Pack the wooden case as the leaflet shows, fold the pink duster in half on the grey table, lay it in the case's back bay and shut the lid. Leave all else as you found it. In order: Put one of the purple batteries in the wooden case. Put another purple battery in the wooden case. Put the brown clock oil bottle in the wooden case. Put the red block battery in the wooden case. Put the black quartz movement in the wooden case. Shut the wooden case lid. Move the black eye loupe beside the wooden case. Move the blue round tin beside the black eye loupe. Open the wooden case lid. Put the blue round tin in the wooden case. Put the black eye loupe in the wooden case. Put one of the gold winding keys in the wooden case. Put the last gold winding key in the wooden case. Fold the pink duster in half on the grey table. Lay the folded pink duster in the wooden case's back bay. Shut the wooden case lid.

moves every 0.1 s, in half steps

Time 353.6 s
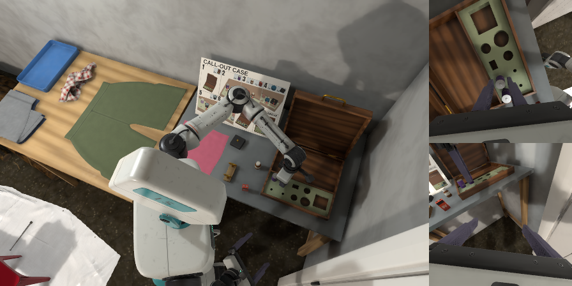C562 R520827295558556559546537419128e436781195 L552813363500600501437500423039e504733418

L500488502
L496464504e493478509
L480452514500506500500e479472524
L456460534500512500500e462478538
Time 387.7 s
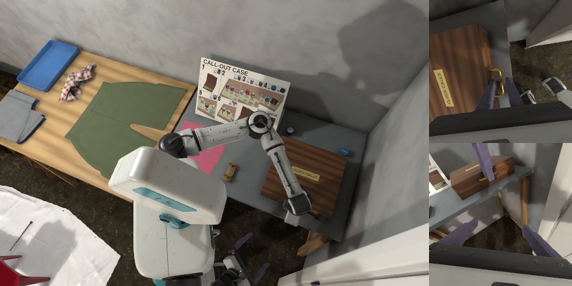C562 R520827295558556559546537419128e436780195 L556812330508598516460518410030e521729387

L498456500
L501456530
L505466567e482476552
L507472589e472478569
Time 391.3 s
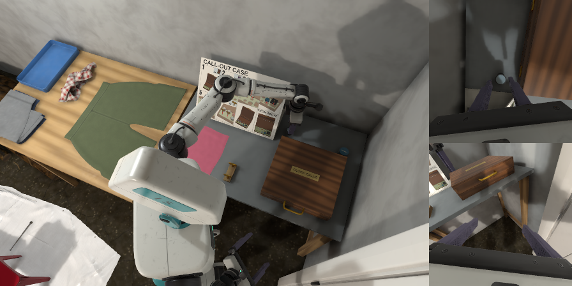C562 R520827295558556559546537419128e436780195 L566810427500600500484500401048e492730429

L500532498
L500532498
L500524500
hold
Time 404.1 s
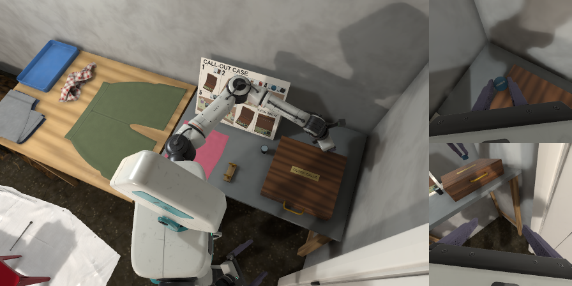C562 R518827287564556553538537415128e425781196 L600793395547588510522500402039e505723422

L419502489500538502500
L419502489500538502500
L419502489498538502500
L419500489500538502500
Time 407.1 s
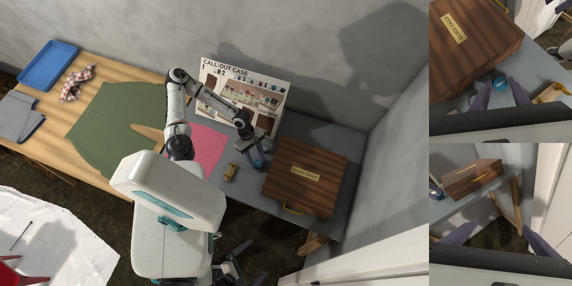C562 R518827287564556553537537415128e425781196 L526817386527588462419500441049e445730442

L502474500
L502446496502498500500
L510428479506494503500
L520424460509490507500
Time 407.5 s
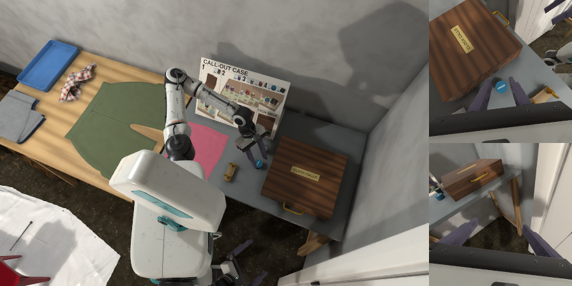C562 R518826287564556553538537415128e425781196 L527807384528589464420501439049e444730442

L533444437513484509500
L541470422517480510500
L544490412519476512500e670474474
L546500410519474512500e683466447
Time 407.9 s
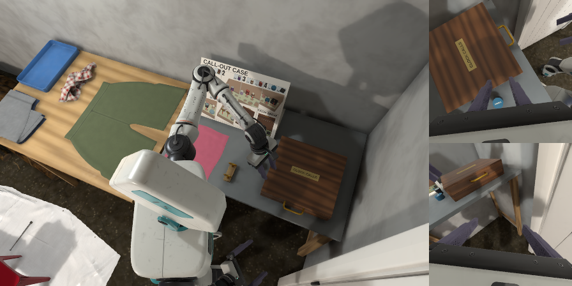C562 R518827287564556553537537415128e425781196 L536799365524595482432503427049e472726440

L546502412519474512500
L542502410519476512500
L542500410519476512500
L542500410519476512500
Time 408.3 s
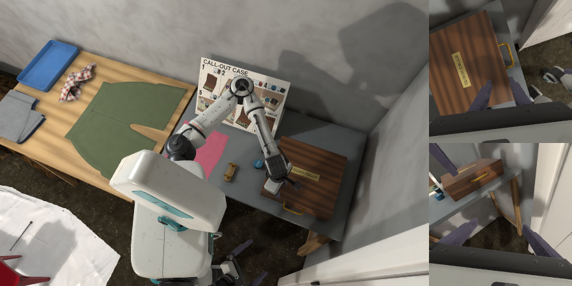C562 R518827287564556553537537415128e425781196 L545799349517598499444509417049e508720419

L542500410517476510500e597484367
L540502412517478510500
L530510431513484507500
L519520452510488505500
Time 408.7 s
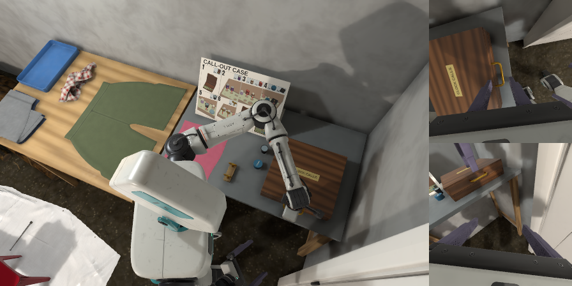C562 R518827287564556553537537415128e425781196 L553800331508599514457516411049e525719392

L510516477
hold
hold
L500500500
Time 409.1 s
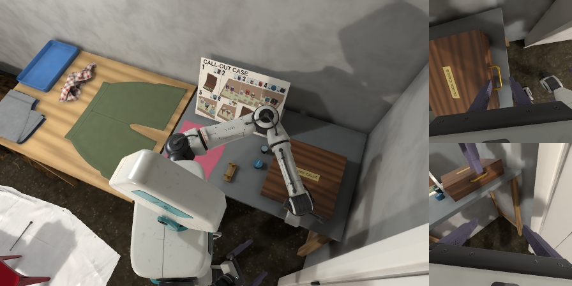C562 R518827287564556553537537415128e425781196 L554802328507598516460517410049e527720387

hold
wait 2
L504522504500500500473
L505544507
L507552507
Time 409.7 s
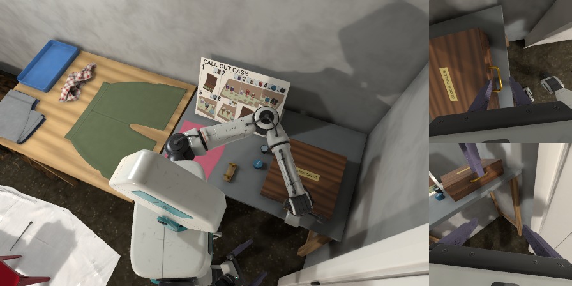C562 R518827287564556553537537415128e425781196 L555807328507598516460517410049e527723387

L505546507
L502548496
L504528498
hold
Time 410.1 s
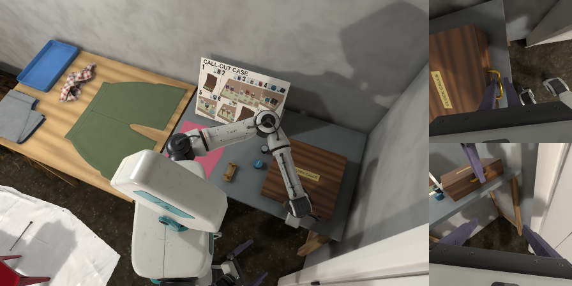C562 R519827287564556553537537415128e425781196 L556813329507598517460518410022e527727386

hold
hold
hold
hold
L500500500500500500494
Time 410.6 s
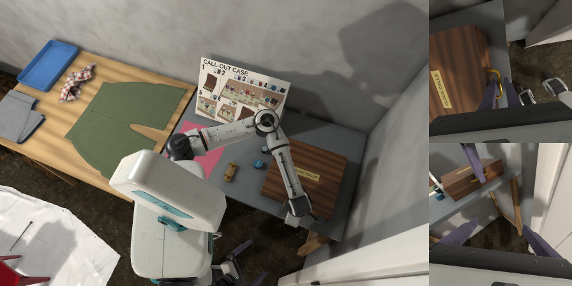C562 R518827287564556553538537415128e425781196 L556813329507598516460517410022e527727387

L500500500
hold
L500500500500500500494
L500500500
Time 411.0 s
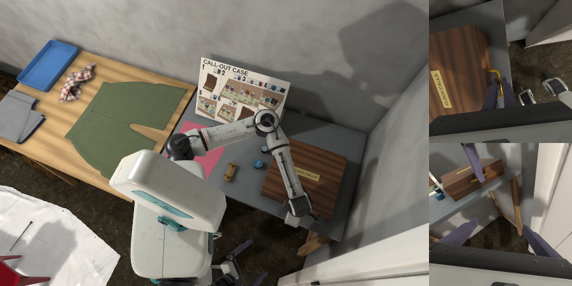C562 R518827287564556553537537415128e425781196 L556813329507598516460517410013e527727387

L500500500500500500496
hold
L498500496500500500497
hold
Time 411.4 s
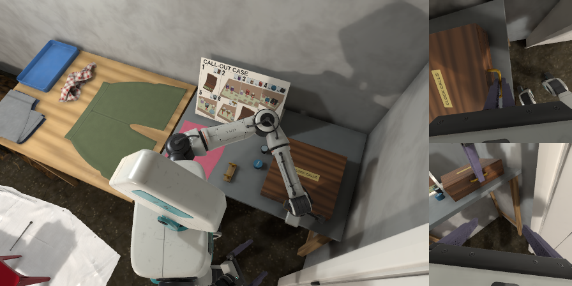C562 R518827287564556553537537415128e425781196 L556813330507598516461518410008e527726387

hold
L498496496
L500470498e497478506
L502438502500502496500e495458510
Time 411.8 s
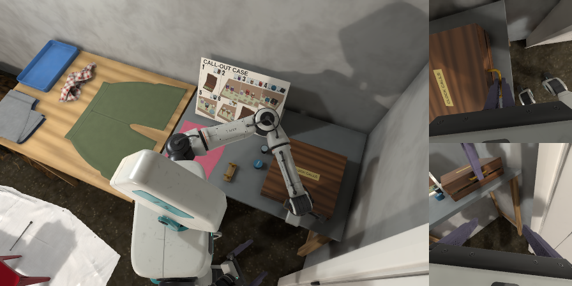C562 R518827287564556553537537415128e425781196 L556809330507598516461518410008e527725387

L505414511503504494500e490446517
L508402517503504494500
L513398526503504494500
L515400532503504492500
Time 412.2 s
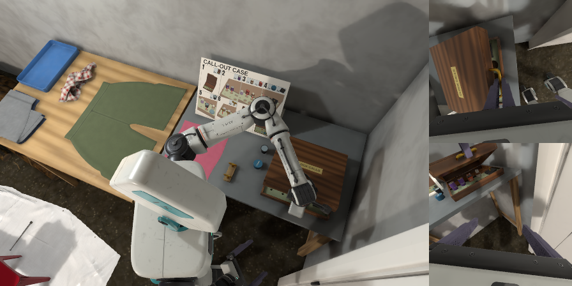C562 R518827287564556553537537415128e425781196 L559788335512598518461521411008e524714391

L520404540505504492500
L521408545505504492500
L525410553505504492500e473458531
L528416557503504492500e470460533
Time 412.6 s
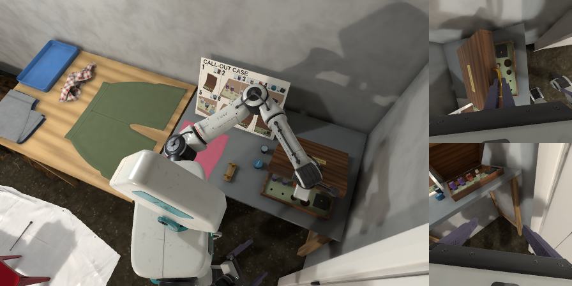C562 R518827287564556553538537415128e425781196 L563768345517596521461526412008e519705397

L529422563503504492500
L533428568505502492500
L535434572505502492500
L536440578505502492500
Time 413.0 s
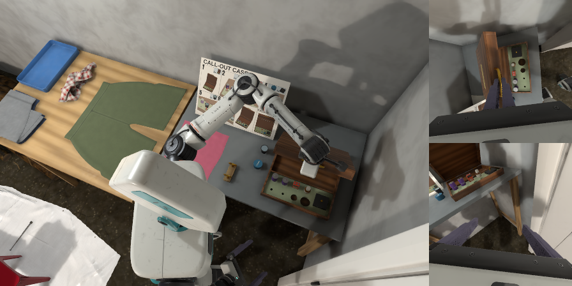C562 R518827287564556553538537415128e425781196 L570753360522595523461530413008e513699405

L539446583505502492500
L539454585505502492500e475490527
L541460587505502492500e475492526
L543466589505502492500e479498524
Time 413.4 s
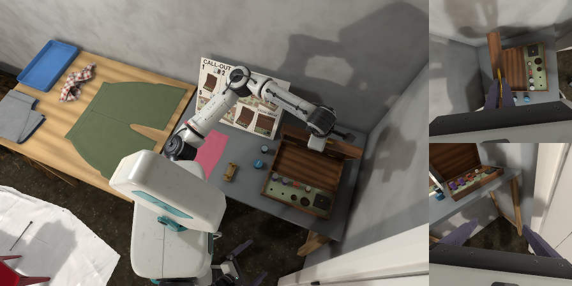C562 R518827287564556553538537415128e425781196 L579743379527593525461534414008e507697411

L545474591505502492500e482502522
L544480593505502492500e486504519
L544488593505502492500e490510517
L545496591507500493500e490510515
